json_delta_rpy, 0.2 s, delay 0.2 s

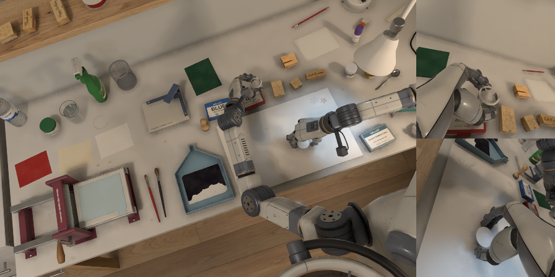R 376 93 20, 0 0 -100, 37 93 0, 42, tips 14 19 124, 24 75 126, 6 77 125, -10 43 56, -22 41 51. L 621 176 86, 21 -80 -56, -97 -26 0, 34, tips 15 -21 124, 24 -70 125, 6 -71 126, -10 -43 56, -22 -42 50. Camera 19 380 1171, 39 1 -92, -30 -94 -14

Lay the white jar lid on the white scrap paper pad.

{"right": {"position": {"x": -1.7, "y": -3.3, "z": 18.2}, "rotation": {"roll": 1.9, "pitch": -1.9, "yaw": -0.9}, "grip": 0.71, "thumb": {"thumb_x": -0.2, "thumb_y": 2.7, "thumb_z": 0.9}, "index": {"index_x": 0.9, "index_y": -2.4, "index_z": 0.8}, "middle": {"middle_x": 0.0, "middle_y": -4.3, "middle_z": 0.8}, "ring": {"ring_x": 0.0, "ring_y": 0.9, "ring_z": 0.2}, "little": {"little_x": -0.1, "little_y": 0.0, "little_z": -1.0}}, "left": {"position": {"x": 23.4, "y": 3.2, "z": -2.0}, "rotation": {"roll": 0.0, "pitch": 0.0, "yaw": 8.0}, "grip": 0.20}}
